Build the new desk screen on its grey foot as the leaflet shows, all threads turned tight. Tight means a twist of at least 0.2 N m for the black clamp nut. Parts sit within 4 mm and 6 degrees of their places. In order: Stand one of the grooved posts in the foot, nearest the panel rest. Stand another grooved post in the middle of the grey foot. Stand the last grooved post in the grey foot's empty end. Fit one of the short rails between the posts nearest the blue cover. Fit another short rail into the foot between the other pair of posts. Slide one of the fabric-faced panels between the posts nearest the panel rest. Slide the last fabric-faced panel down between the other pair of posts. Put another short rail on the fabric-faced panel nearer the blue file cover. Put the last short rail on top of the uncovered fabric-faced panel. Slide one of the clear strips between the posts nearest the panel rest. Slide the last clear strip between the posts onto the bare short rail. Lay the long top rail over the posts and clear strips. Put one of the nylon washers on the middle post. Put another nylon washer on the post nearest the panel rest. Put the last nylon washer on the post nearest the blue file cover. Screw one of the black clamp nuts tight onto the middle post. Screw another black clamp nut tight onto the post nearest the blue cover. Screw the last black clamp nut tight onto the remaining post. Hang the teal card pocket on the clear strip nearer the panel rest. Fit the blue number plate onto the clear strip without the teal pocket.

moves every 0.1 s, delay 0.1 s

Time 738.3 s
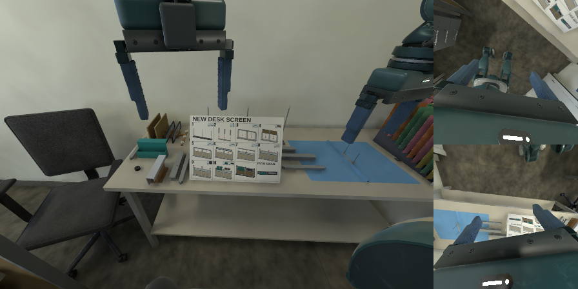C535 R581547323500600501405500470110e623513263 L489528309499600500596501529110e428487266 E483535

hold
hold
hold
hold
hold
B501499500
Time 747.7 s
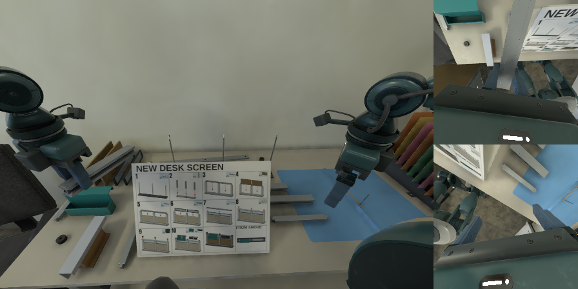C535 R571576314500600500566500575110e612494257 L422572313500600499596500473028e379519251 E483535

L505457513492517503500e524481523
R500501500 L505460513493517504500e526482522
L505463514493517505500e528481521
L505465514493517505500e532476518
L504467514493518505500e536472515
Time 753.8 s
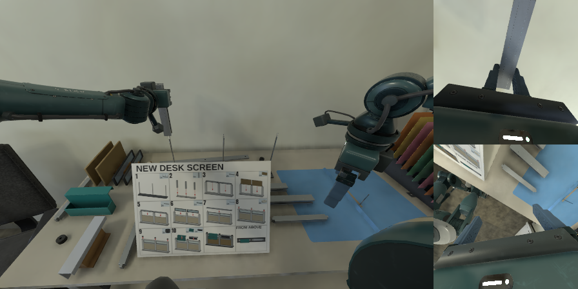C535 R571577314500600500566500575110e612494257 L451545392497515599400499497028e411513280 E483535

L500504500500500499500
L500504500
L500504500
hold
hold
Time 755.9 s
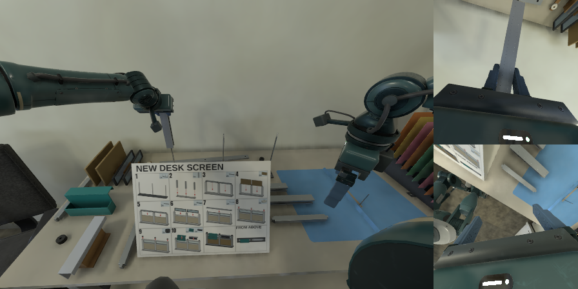C535 R571577314500600500566500575110e612494257 L451564392497567574400499496028e419514285 E483535

L501514496482501500500
L501525497489501500500
L500534498
L499539500499500500507
L499538500500500500505e499514503
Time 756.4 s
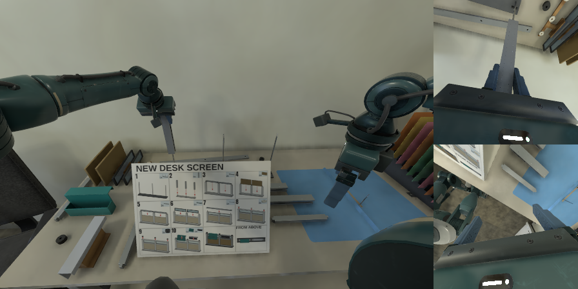C535 R571577314500600500566500575110e612494257 L451575390498583556400500497028e425524290 E483535

L500539499e500513503
L500538499
L500536500
L500533500
L500524500
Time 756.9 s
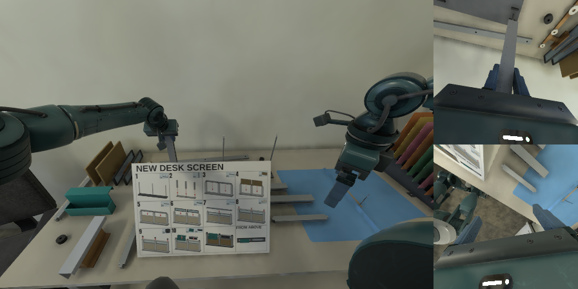C535 R571576314500600500566500575110e612494257 L451595390498583556400500497028e425532292 E483535

L500515500
L500509500
L500508499
L500505500
hold
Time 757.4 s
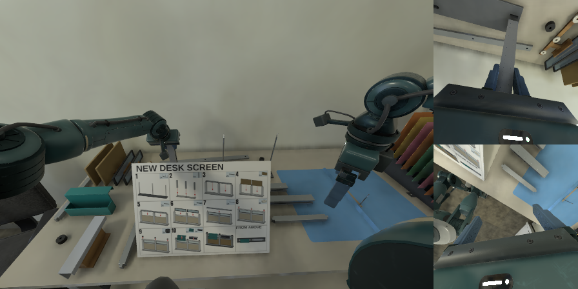C535 R571577314500600500566500575110e612494257 L451604390498583556400500497028e425538293 E483535

hold
hold
L500499500500500500514
hold
hold
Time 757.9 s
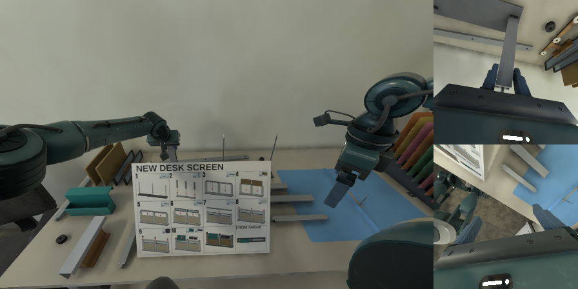C535 R571577314500600500566500575110e612494257 L451604391498583556400500497037e425538293 E483535

hold
hold
hold
hold
hold
L500501500
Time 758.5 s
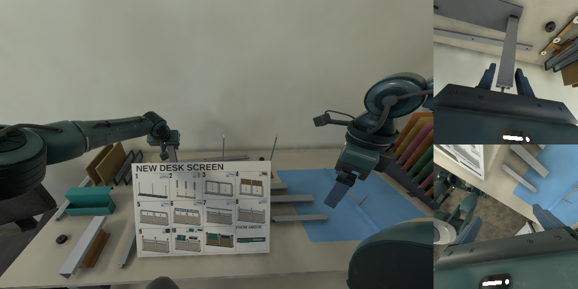C535 R571577314500600500566500575110e612494257 L451604391498583556400500497042e425538293 E483535

hold
hold
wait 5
R502499502500503501500
R505499505501508503500e505506497
R508499509501513505500e509511495
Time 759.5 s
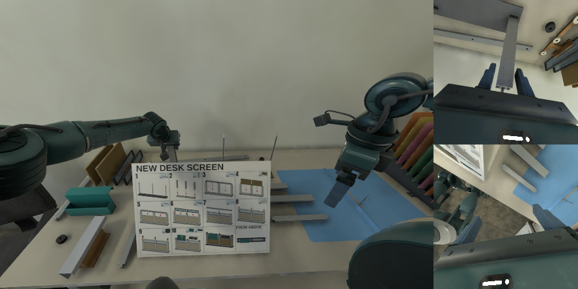C535 R571576314500600500567501574110e612494257 L451604391498583556400500497042e425538293 E483535

R511500512501518507500e512515495
R514500515501523509500e514518494
R518501517500528511500e515522494
R521504518498531512500e517527495
R523508520496534514500e517531497
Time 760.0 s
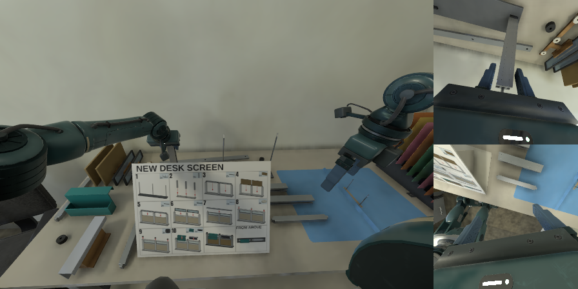C535 R578577320486599503588511546110e619502254 L451604391498583556400500497042e425538293 E483535

R524513520494536515500e517534499
R523518519492537515500e516536502
R522522519489537515500e514537505
R521527520486536515500e512538510
R518531520484535515500e509537514
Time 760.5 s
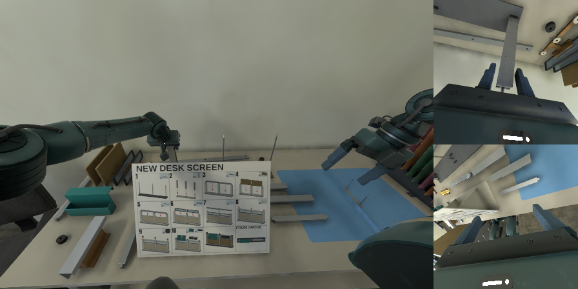C535 R589584330463593507591537482110e627520254 L451604391498583556400500497042e425538293 E483535

R514534519482534513500e506534517
R510535518481531511500e503532520
R507534518481529509500e501529522
R505532518481527507500e499525524
R504529516481524504500e498520525
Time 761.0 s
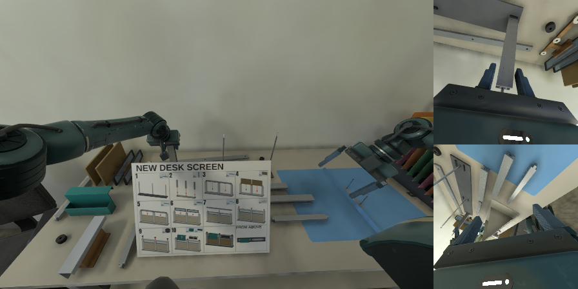C535 R596601340447584505554538425110e630537263 L451604391498583556400500497042e425538293 E483535

R504526515482521502500e496516524
R503521515484519501500e494511524
R503517514486517500500e494508522
R504514513488515499500
R504510511491512498500
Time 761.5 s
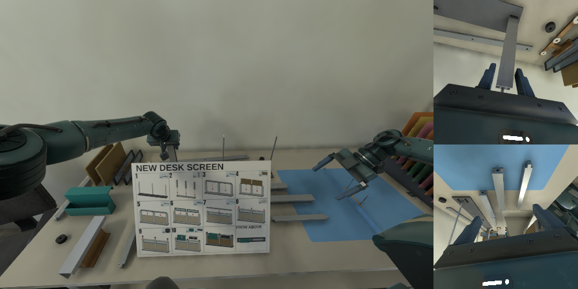C535 R597614348444583500519513403110e627545276 L451604391498583556400500497042e425538293 E483535

R504507509493509498500
R503504507495506498500
R502502504497504499500e498500505
R500501502499502499500e499498502
Re500499501
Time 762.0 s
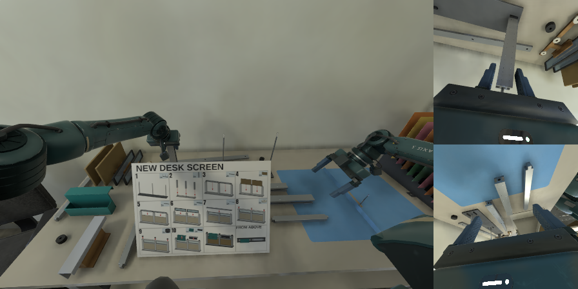C535 R599617352446584498504500400110e625547281 L451604391498583556400500497042e425538293 E483535

hold
hold
hold
hold
R501499500
R501498500
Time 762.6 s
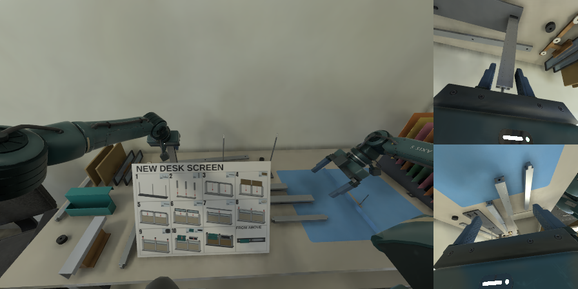C535 R599618353447585498503500400110e625547281 L451605391498583556400500497042e425538293 E483535

hold
hold
hold
R502509500500500500460 L501493494
R503519500500500500460 L501485489
R505532500500500500460 L500477485
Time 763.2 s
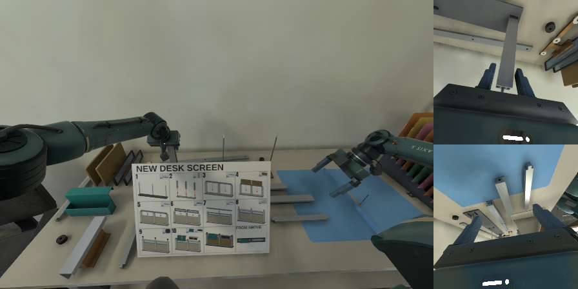C535 R599618353447585498503500400109e625547281 L451604390498583556400500497042e425537292 E483535

R505538500500500500460 L500474482500499500500
R501534501500500500460 L497472478499496500500
R496523500500500499464 L494473475498493500500e488468487
R496511500 L489476472497488500500
R498504500 L486478470496483499500
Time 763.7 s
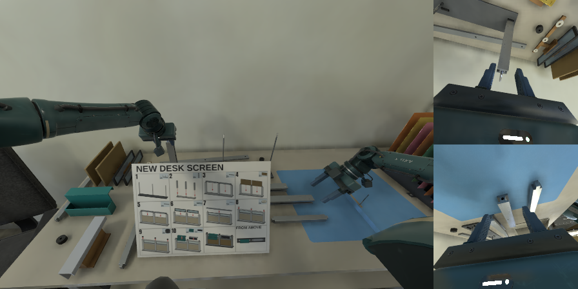C535 R600634353447585498504500400064e622552287 L450591380495583555400499492042e417523287 E483535

L483479469495481499500
L483479469495481499500
L483479469495481498500
L484480469496481498500e495478485
L485480470496481498500
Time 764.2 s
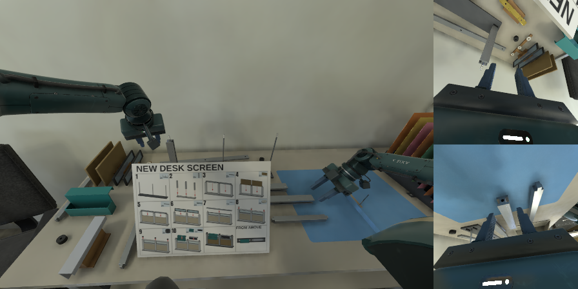C535 R599635353447585498504500400046e622552287 L442580364480587545408500460042e412510279 E483535

L485479469496481498500
L484479469496481497500
L484481469496481497500
L485484469496481497500e493486483
L485486468496481497500e493486482
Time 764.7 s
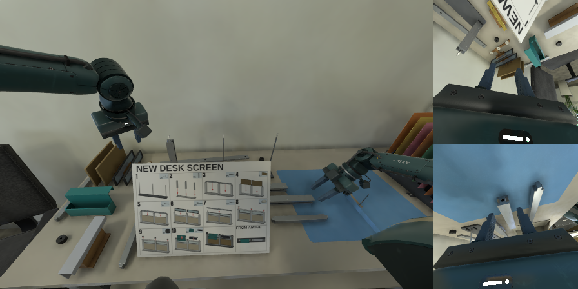C535 R599635353447585498504500400046e622552287 L433568346471591529429500430042e407499269 E483535

L485488468497481497500e491488482
L486490469497482496500e489491483
L486492469497481496500e486496483
L486494469497481496500e481503485
L486496469498481496500e480504483
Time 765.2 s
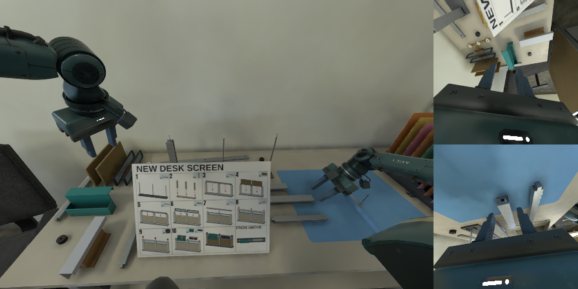C535 R599635353447585498504500400046e622552287 L426563331469594516454500411042e402496261 E483535

L486498470498482496500
L486499469498481496500
L487500469499481496500e481505480
L487501469499481496500e478510479
L486503470500481495500
